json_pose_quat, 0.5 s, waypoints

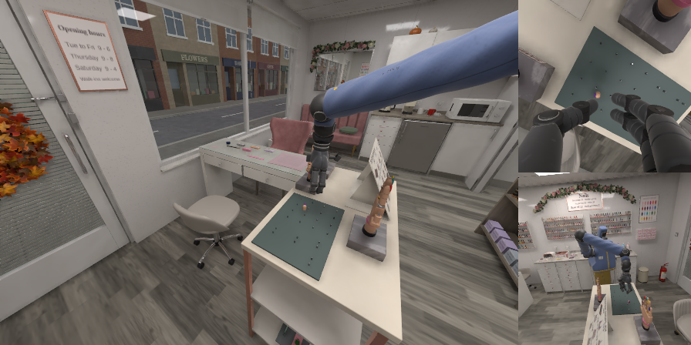R 830 21 995, -2 0 -100, -97 -24 2, 21, tips 0 -22 177, 15 21 178, -15 21 178. Camera 143 29 1411, 83 30 -47, 34 -94 0
{"arm": {"position": [0.830, 0.021, 0.995], "rotation": [0.005, 0.786, -0.618, -0.007], "gripper": 0.021, "thumb": [0.000, -0.022, 0.177], "index": [0.015, 0.021, 0.178], "middle": [-0.015, 0.021, 0.178]}}

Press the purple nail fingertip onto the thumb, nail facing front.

{"arm": {"position": [0.846, 0.052, 0.924], "rotation": [-0.001, 0.845, -0.535, -0.001], "index": [0.015, 0.021, 0.179]}}
